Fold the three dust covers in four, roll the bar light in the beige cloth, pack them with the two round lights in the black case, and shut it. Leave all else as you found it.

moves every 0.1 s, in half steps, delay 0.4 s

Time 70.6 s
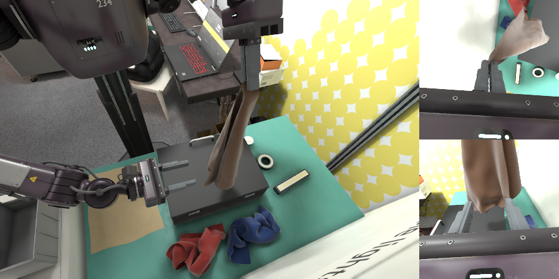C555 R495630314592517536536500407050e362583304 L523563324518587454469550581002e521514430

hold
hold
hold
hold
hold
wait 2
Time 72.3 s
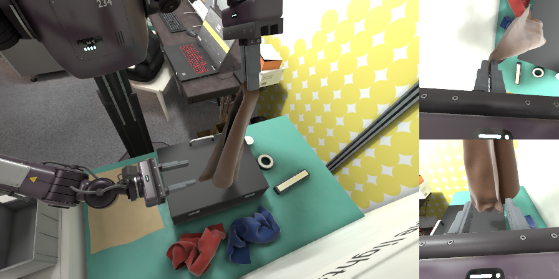C555 R495630314592517536536500407050e362583304 L523563324518587454469550581002e521514430

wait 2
R504504498500498500497
R509512494
R516518494
R521518497
R522514503499500502497
R523510508
R527506513
R528504516
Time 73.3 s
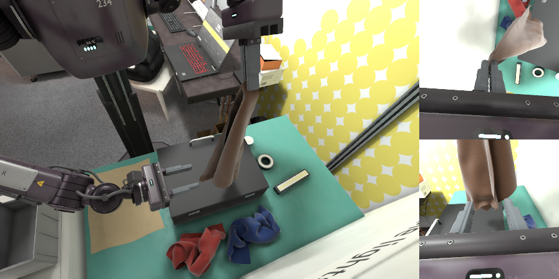C555 R498633313592517537537500407047e365584304 L523563324518587454469550581002e521514430

R525502514
R518500509
R508498505
hold
hold
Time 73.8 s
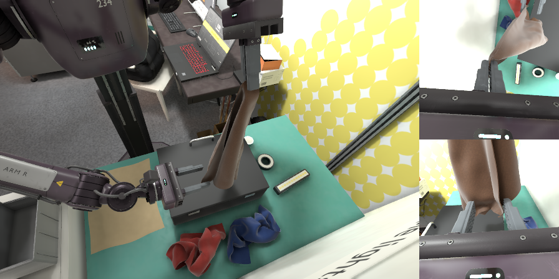C555 R506636315591518537537500407044e373587304 L523563325518587454469550581002e521514430

hold
R499498502
hold
R499500502498500499460
R499500502498500499460
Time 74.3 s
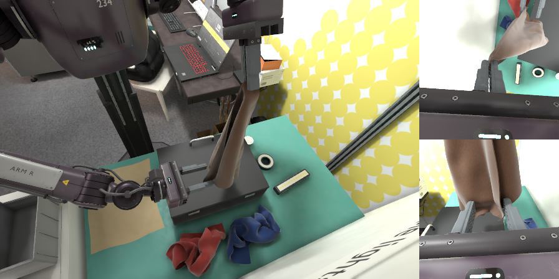C555 R507636316591518537537500407044e375588304 L523563324518587454469550581002e521514430

R498498503500500500460
hold
R497498501500500500460
hold
hold
hold
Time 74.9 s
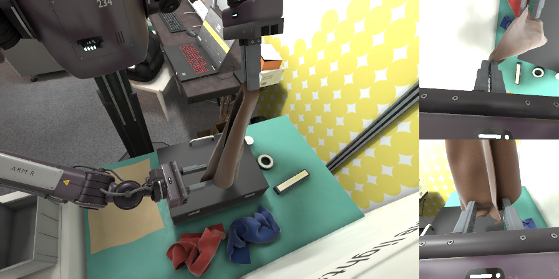C555 R508636316591518537537500407033e375588305 L523563324518587454469550581002e521514430

hold
hold
hold
hold
hold
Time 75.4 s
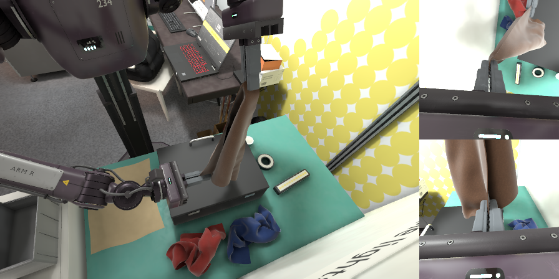C555 R508636316591518537537500407002e375588305 L523563324518587454469550581002e521514430

hold
hold
hold
hold
hold
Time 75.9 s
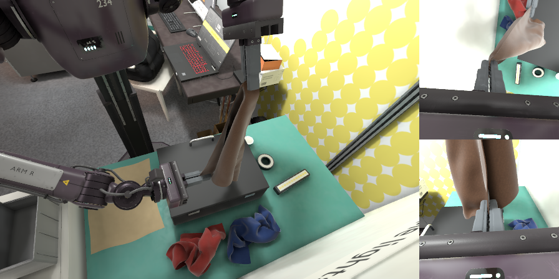C555 R508636316591518537537500407002e375588305 L523563324518587454469550581002e521514430

R489492502498502503500 L503500509
R478484505493502510500 L510502518
R466476509490500515500e474452488 L513506528502500501500
R457474510488500518500e472444489 L516510534503500502500
R455472511486502522500 L518512535506500502500
R456472512487502523500 L516516537506500502500
R458472513487500523500 L515518536504498501500
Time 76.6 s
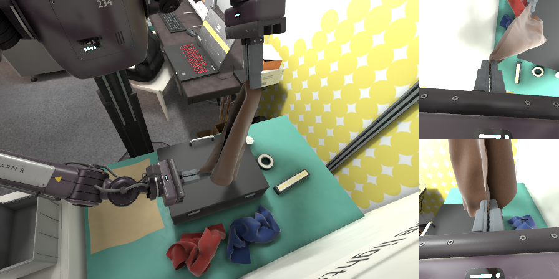C555 R505634316591523535536499407002e373585304 L524564327518587454469549581002e522514432

R459472516486500522500 L513520535504500501500
R457472518486502522500 L511522534506500502500
R459472519487502520500 L510522535505500503500e507510519
R459470519486502522500 L508526536505500503500
R458468520486502522500e496448507 L505528537506500502500
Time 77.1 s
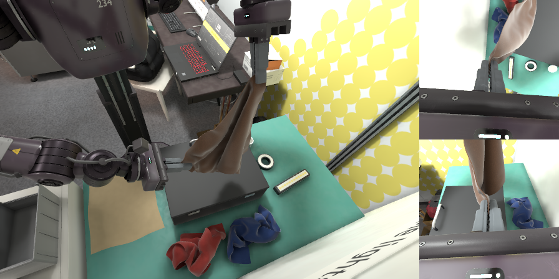C555 R493626319584545529536494407002e363570302 L529569336517589458468545583002e525518438

R460466522487502523500 L507534538508500503500
R459468523486502525500 L505538537508500503500
R459468526485502523500 L505544537508500503500
R461468527486504522500 L502546537509500504500
R464470529487504523500 L498544537509500504500
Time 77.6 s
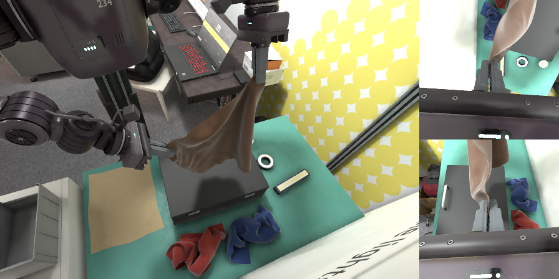C555 R481618324573565520535489407002e357557304 L532576346514592463467540585002e528522445

R466476530487502523500 L496542536508500503500
R468482531487502523500 L491542535508500503500e507514512
R469486533489504524500 L488540537508500505500e505512510
R471488534489504524500 L486538536508500505500e506516509
R473490535489504524500 L485538538508500505500e506518509
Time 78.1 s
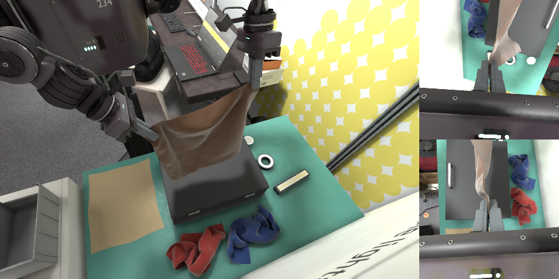C555 R471610331558581508535484408002e358544306 L533589355511595470465532588002e531528449

R473492535492504523500 L484538540508502505500e506518513
R474494533492504523500 L482536538508502505500
R478496526492504519500 L485528531508500505500
R484498518494502513500 L489518521
R489498510 L491508511503500502500
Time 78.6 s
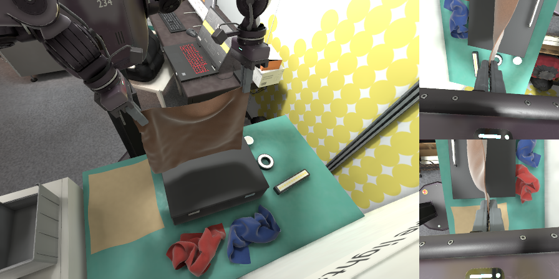C555 R463607339538592497535483408002e369531310 L530600365507597478464523590002e533533454

R495498504499500502500e506492506
L496498499
hold
hold
hold
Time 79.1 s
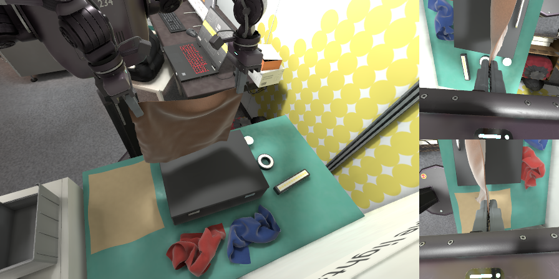C555 R459606345526596491535482408002e378524314 L528606371503598483464517592002e534537457

hold
hold
hold
hold
hold
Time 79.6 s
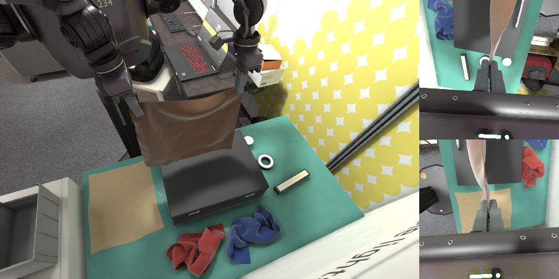C555 R459606345526596491535482408002e378523315 L528606371503598483464517592002e534537456

R494500501
hold
hold
hold
hold
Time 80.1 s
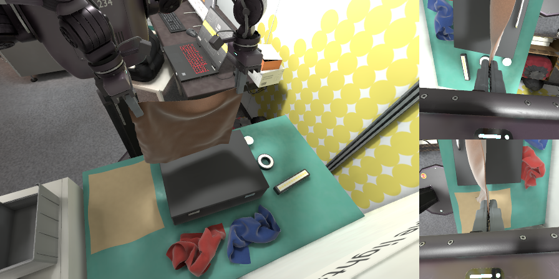C555 R459606345526596491535482408002e378524315 L528606371503598483464517592002e534537456

hold
hold
hold
hold
hold
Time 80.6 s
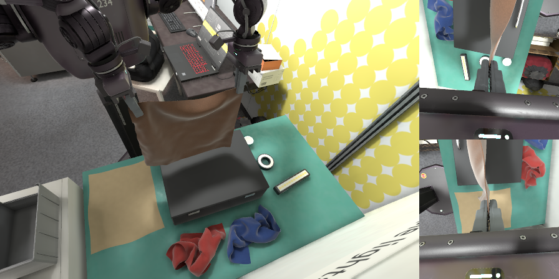C555 R459606345526596491535482408002e378524314 L528606371503598483464517592002e534537456

hold
hold
hold
R499508502502500501500 L502504504
R503518502503500502500 L510510507502500501500
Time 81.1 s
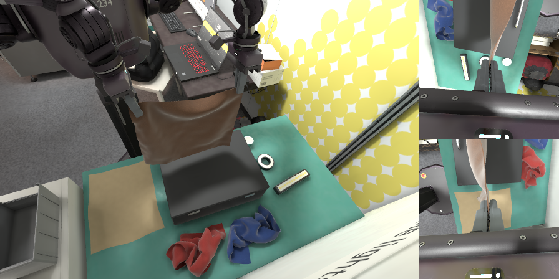C555 R459606345526596491535482408002e378524314 L528606371503598483464517592002e534537456

R507530500505500503500 L517516506506500502500
R511536498506500506500 L522520503508500503500
R509534494507500507500 L520520499508500503500
R507530490508500505500 L515520495508500503500
R504526486508500503500 L507518490508500503500
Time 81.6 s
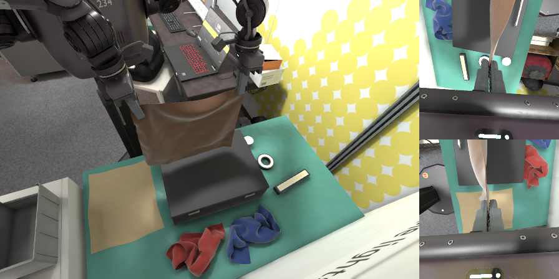C555 R460609345524597493536485408002e380525314 L530608372502599484464516592002e535538457

R503522481508500503500 L502516482508502503500
R505518474508500503500e503510495 L505514474508502503500
R508516469506500502500 L509516468506500502500
R512516467506500502500 L510516466506500502500
R511518469506500502500 L511518469506500502500
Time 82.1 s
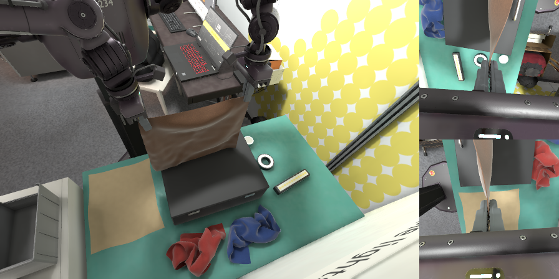C555 R463619341518598501536494407002e385531311 L535615370499600492464507593002e535536448

R509518472503500502500 L510520470e495492449
R507520474 L507520474
R506522476 L506520476500500500500
R506526476 L505524477
R506528476 L506526476
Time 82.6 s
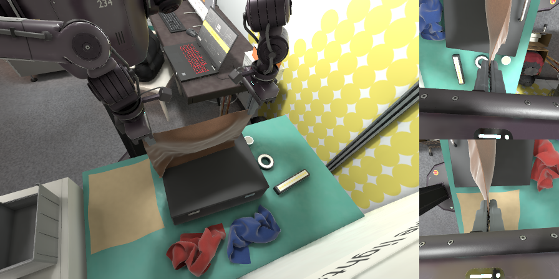C555 R466624333516598507536500407002e385534309 L538620361497600498464501593002e535533437

R506528476 L507526474
R506528476 L506526476e504526464
R506526476 L505526477e505528467
R506526476498500499500 L505526477498500499500e500520467
R506526476497500498500 L506524476497500498500e502524471
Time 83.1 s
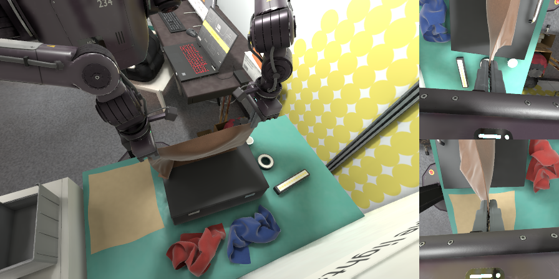C555 R469631326516599507536501407002e388538308 L541627354497600498464500593002e535534427

R505526477497500498500 L506526476497500498500e504532472
R506526476497502498500 L506526476497500498500
R507526474497500498500 L506526476495500497500
R506528476497500498500 L507526474494500498500e500526474
R506526476495500497500 L506526476e502536475
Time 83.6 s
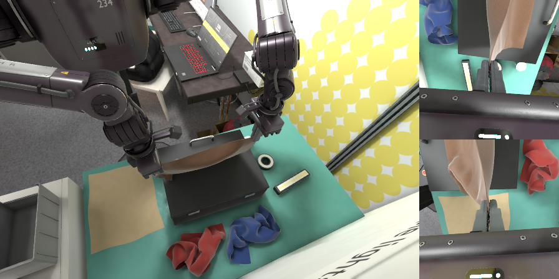C555 R472639319516599505537499407002e391542307 L544634347497600497464502593002e536540420

R508526477495500497500 L506526476497498498500e499530473
R506528476496500499500 L508526477495500497500
R505526477496500499500 L507524478495500497500
R505520482497500498500 L504520483497500498500
R502514487497500498500 L502514487
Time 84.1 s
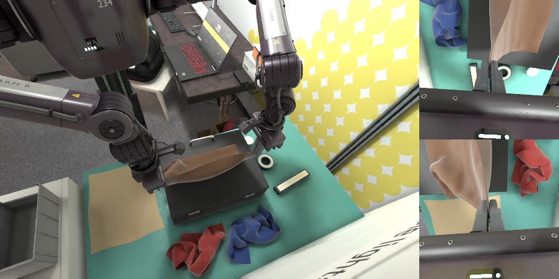C555 R475647311518598502536495407002e393546307 L547643339498600494464505593002e536548415

R499506494 L499506494498500499500
hold
hold
hold
hold
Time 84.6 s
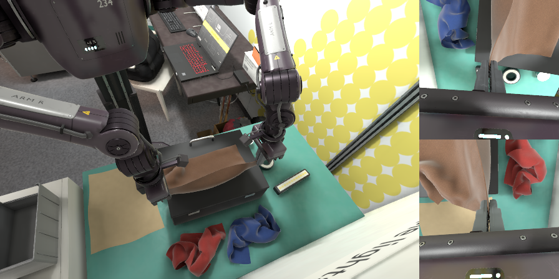C555 R477653306519598499536492407002e396550306 L549649334500600491464509593002e536552410

hold
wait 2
R498502496 L498500499
R501506491 L501504496
R503508485 L502508489
R504510479 L503512488
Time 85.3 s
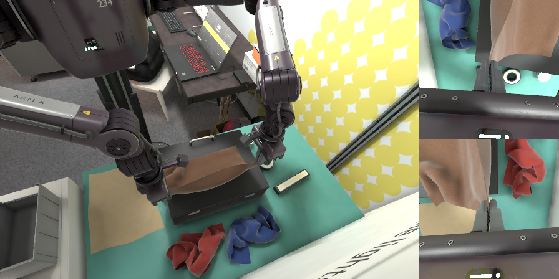C555 R477653306519598499536492407002e396550306 L549649334500600490464509593002e536552410

R504512479e514506504 L503512488500500500500
R504512479 L503510488
R506510480 L503510488
R505510482 L503512488
R504510479 L503512488
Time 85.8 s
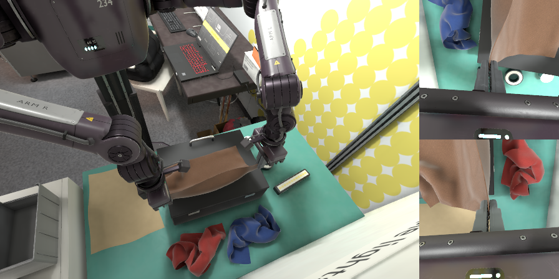C555 R478655303519598499536492407002e398552307 L550651332500600490464509593002e535553407

R505510477 L503512488500500500500
R504512479 L504510486
R503512481 L504510486
R504510479 L503512488
R506510480 L502510489
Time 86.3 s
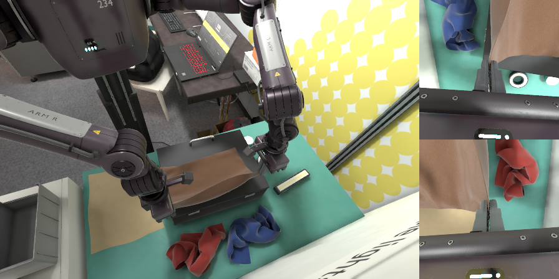C555 R481658297519598499536492407002e401554307 L552655328500600490464509593002e533557402

R504508486 L501508491
R502506489 L501506496
L498502499
L497498501e492514487
Le490514489
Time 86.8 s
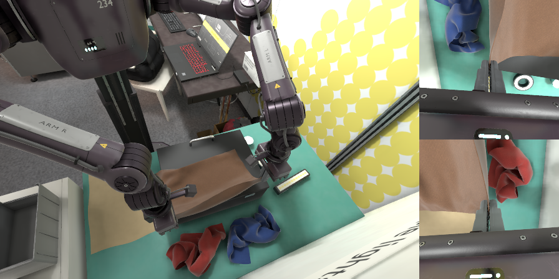C555 R483662290519598499536492407002e404558308 L554658323500600491464509593002e530560397

hold
hold
hold
hold
hold
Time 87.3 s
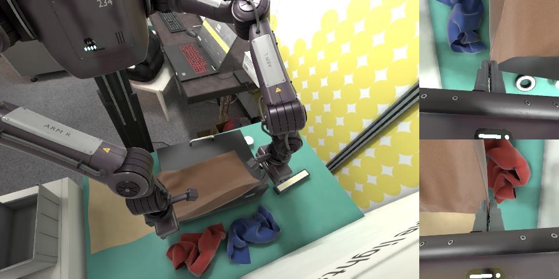C555 R483663289519598499536492407002e405558309 L554659322500600490464509593002e529562396

hold
R492496509498500499500 L495494508
R489492517497500498500 L490490515498500499500
R485488526495500497500 L486488522496500499500
R483486534495500497500 L484488525494500498500
R482488536494500498500 L484488528494500498500
R482492536494500498500e491488499 L483490527494500498500
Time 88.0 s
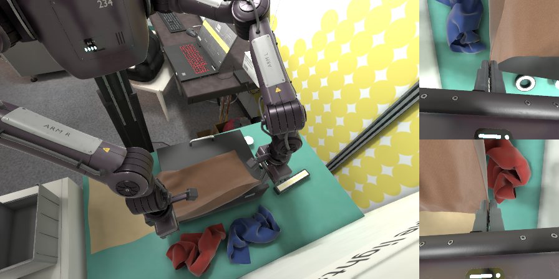C555 R483663290520598498536491407002e403558308 L554659323500600490464509593002e531561398

R483496534492500497500e491488499 L484494528493500496500
R484498532492500497500e494496498 L486498529493500496500
R484500532491500496500e494496498 L485502531491500496500
R484504532489500495500 L485504533488500497500
R485508533489500495500 L485508533488500497500
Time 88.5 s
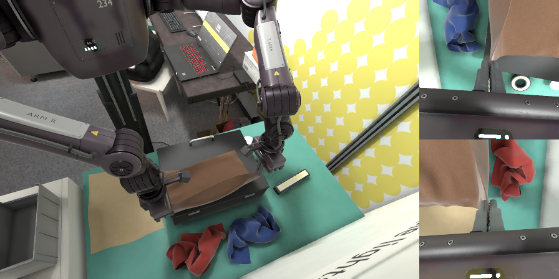C555 R479660298522597493536485408002e399554307 L550656329501599485464514592002e536559408

R486510532489500495500 L485512533489500495500
R486512532489500495500 L485514533489500495500
R485514531489500495500 L484516532489500495500
R486514529488500497500 L484516532489500495500
R486514529488500497500 L485516531488500497500
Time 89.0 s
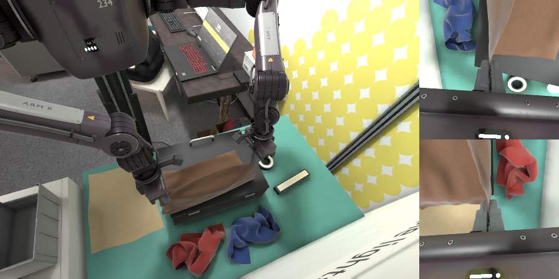C555 R475661307525595484535475410002e397553306 L547658337505597476465524590002e541559423

R486516529489500495500e520510506 L488518530488500497500
R486516529489500495500 L488518530489500495500
R487518527489500495500 L486520529489500495500
R487520527491500496500 L484522528489500495500
R487522527491500496500 L487524527491500496500
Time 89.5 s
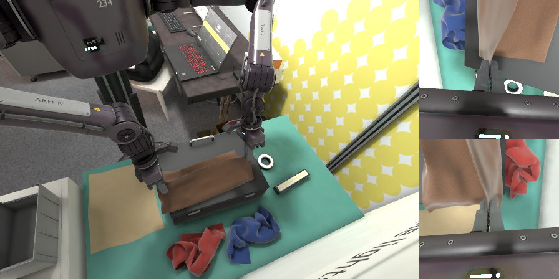C555 R472666316529591472534463413002e400556307 L543663347510593465466536587002e543563439

R488522526491500496500e518534505 L489522524491500496500
R487524523491500496500e507544504 L489526524491500496500
R489524521492500497500e508540503 L489528521492500497500e499520521
R490524520495500497500 L489528521494500498500e494526520
R491524518495500497500 L491528521495500497500e495524516
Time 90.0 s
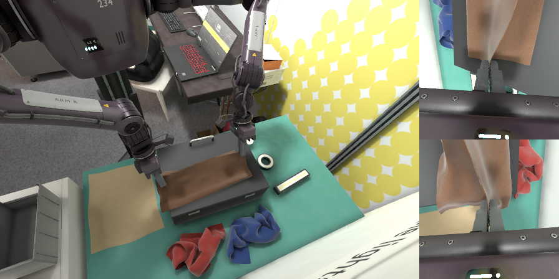C555 R469671323533588464532454417002e405560308 L540669354513589456467545583002e542567448

R494518513 L493524514
R495514508498500499500 L493518510497500498500
R495506504 L495508504
R496502502
L497498501
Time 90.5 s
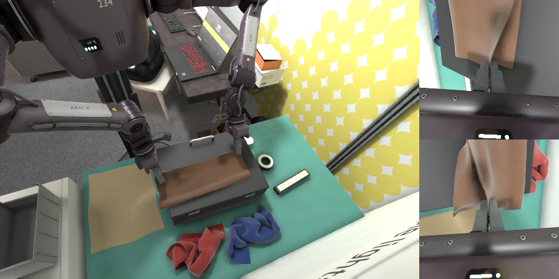C555 R467678328535584459531448420002e408569310 L538677360515586451469551580002e540572455

hold
hold
hold
R498492499502500501500 L501490496502500501500
R501484496503500502500 L503480488505500503500
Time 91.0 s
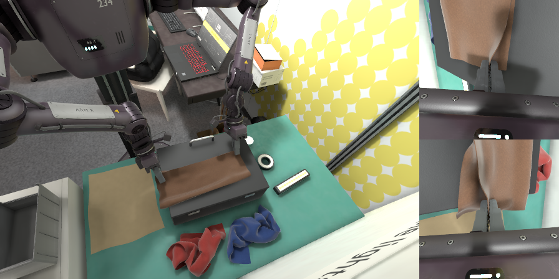C555 R467680329535584458531447421002e409571310 L538680361516585450469553579002e540573455

R503478492506500502500 L507470478508500503500
R504472491509500504500 L509462475511500502500
R504468486511500505500 L510458473511500502500
R504466486509500504500 L512458474511500505500
R504466486509502504500e486468496 L511456476511500505500
R506464487509500504500e484472495 L509456475511500502500
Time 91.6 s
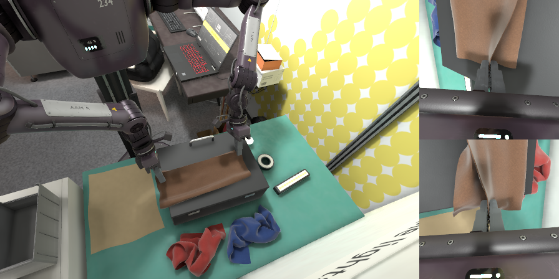C555 R468676328533586462532452418002e406567308 L540674357514588454468548582002e541571452

R504462486509500504500e480474494 L508456477511500502500
R504462483509500504500 L506456476509500504500
R505458482508500503500 L506456476508500503500e500478460
R506458480508500503500 L505456477508500503500
R506456480508500503500 L507454478508500503500
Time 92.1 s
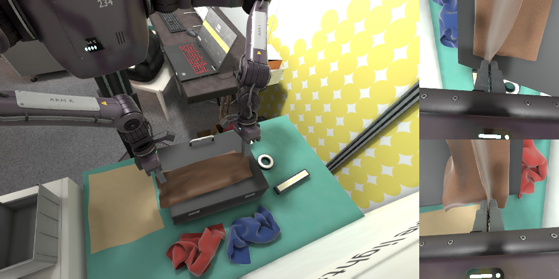C555 R470667324530591470533460414002e401561307 L543663350511592462467539586002e542568445

R505454477508500503500 L507454478508500503500
R505454477508500503500 L505454477508500503500
R507452478508500503500 L505452477508500503500
R505452477507502504500 L506452480508500503500
R506452476508500503500 L506452480508500503500
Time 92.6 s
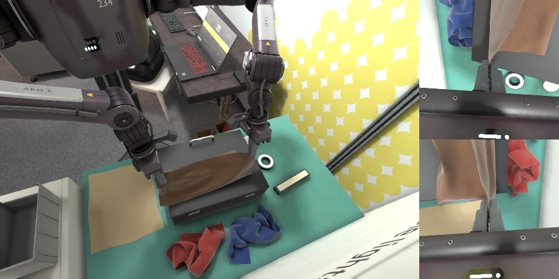C555 R472654318527594478534469411002e394553305 L546650343507595470465530589002e542562435

R505452477508500503500e494474506 L504454479508500503500
R506452480508500503500 L504454479508500503500
R506450480 L506450480506500502500e486472455
R506446480502500501500 L506446480e485462461
R506442480502500501500 L505440482503500499500e481456466
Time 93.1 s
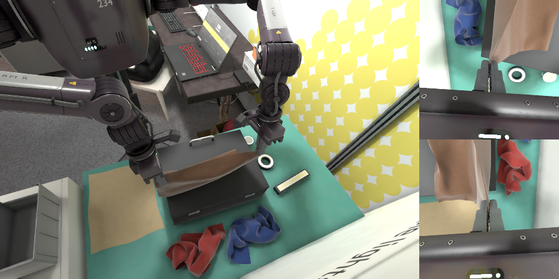C555 R475641311524596485535477409002e391546306 L548637337504597477465523591002e541556425

R505440482 L504438483e479456467
R502440482502500501500 L503440481e477458466
R503440481 L503442481503500499500e474458464
R506448480503500499500 L504446479e471462460
R506456480 L505454477502500501500e472474458
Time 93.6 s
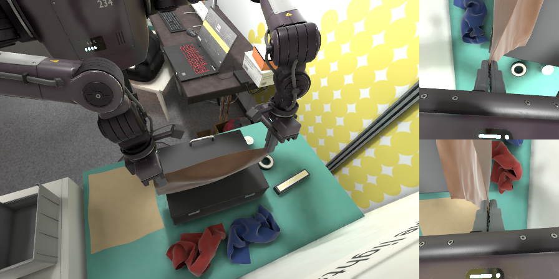C555 R477628306523597487535480409002e390541307 L551624331503598481464519591002e538548419

R506466476502500501500 L506466476e475486455
R509478472 L509478472
R513488461498500499500 L513488461
R517496452497500498500 L516496453497500498500
R514500457497500498500 L513500458495500497500
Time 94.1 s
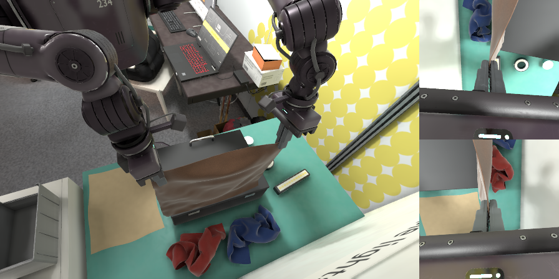C555 R479613300523597489536481408002e389534310 L553610325503598482464518592002e532537411

R508504469496500499500 L510504470
R502514487 L502514489498500499500
R498528499498500499500 L497528501
R498546503 L497548505
R496558502 L497560505
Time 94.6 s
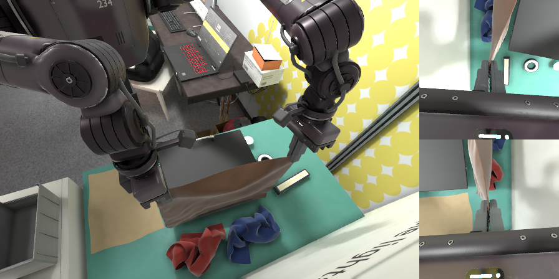C555 R484612288523597488535480409002e394534311 L557608314504598480464520591002e525538398

R497556501 L496556502
R497542501 L496542502
R496522502 L495520504
hold
hold
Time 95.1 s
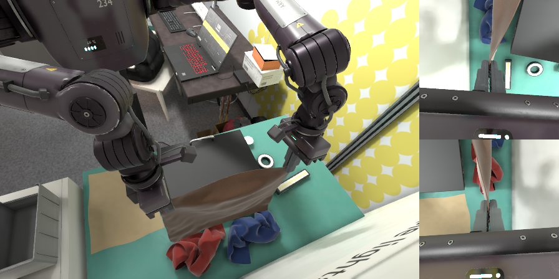C555 R484623287523596487536479409002e395540309 L558620313504598480465520591002e526543397

L495498504
hold
hold
R498500499 L498500503
hold
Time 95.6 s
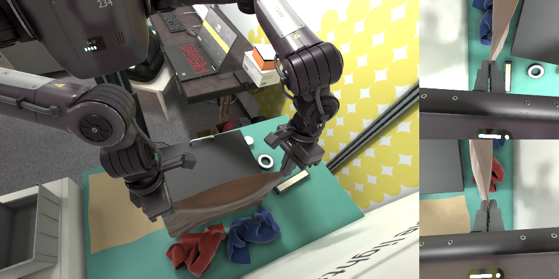C555 R484628288523596487535479409002e395543308 L558624313504598480465520591002e528546397

L497500505
hold
hold
hold
hold
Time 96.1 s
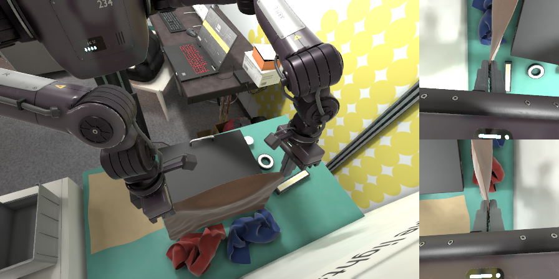C555 R484628287523596487536479409002e396543308 L558624313504598480465520591002e528546397

hold
hold
hold
hold
hold
